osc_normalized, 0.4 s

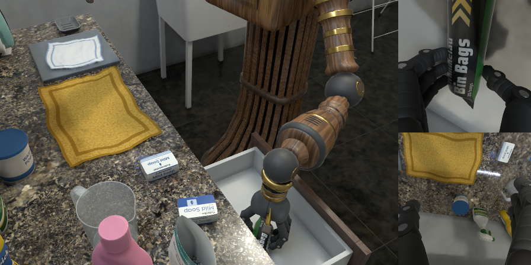R 666 30 1300, 0 0 -100, 0 100 0, 126, tips 0 -75 145, 23 74 147, 0 74 147, -23 74 147. L 539 503 761, 11 1 -99, 48 -88 4, 45, tips 0 32 145, 23 -30 147, 0 -30 147, -23 -29 147. Camera 1036 821 1625, -49 -55 -67, -74 67 0

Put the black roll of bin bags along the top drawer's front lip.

[0.000, 0.000, 0.000, 0.000, 0.000, 0.000, -1.00, 0.000, 0.000, 0.000, 0.000, 0.000, 0.000, 0.000, 0.000, 0.000, 0.000, 0.000, 0.000, -0.002, 0.000, -0.010, 0.000, 0.000, 0.000, 0.56, 0.000, -0.061, -0.025, 0.000, 0.016, -0.013, 0.000, 0.017, -0.013, 0.000, 0.014, -0.013]
